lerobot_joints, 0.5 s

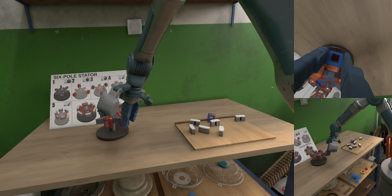R joints -22 26 106 20 30 -43, 567 266 80, 22 28 -93, -76 65 1, 32. Torso joints 47. Base. Camera -37 245 344, 96 -12 -27, -14 -99 -5
{"j1.pos": -22.4, "j2.pos": 26.4, "j3.pos": 106.3, "j4.pos": 19.7, "j5.pos": 30.1, "j6.pos": -42.8, "grip.pos": 36, "t1.pos": 47.0, "forward.pos": 0.0, "left.pos": 0.0, "turn_left.pos": 0.0}

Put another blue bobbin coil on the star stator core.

{"j1.pos": -23.8, "j2.pos": 29.2, "j3.pos": 101.8, "j4.pos": 18.2, "j5.pos": 31.1, "j6.pos": -39.7, "grip.pos": 0, "t1.pos": 46.9, "forward.pos": 0.0, "left.pos": 0.0, "turn_left.pos": 0.0}
